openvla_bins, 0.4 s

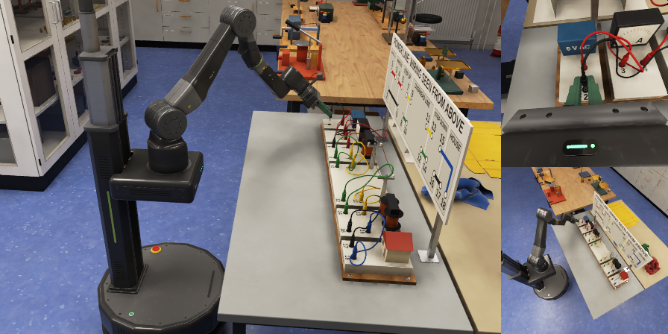R 331 -230 1986, 74 61 28, -7 48 -87, 10. Base. Camera 854, 2 -87 -49

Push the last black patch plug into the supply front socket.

127 135 132 128 128 128 1 128 128 128
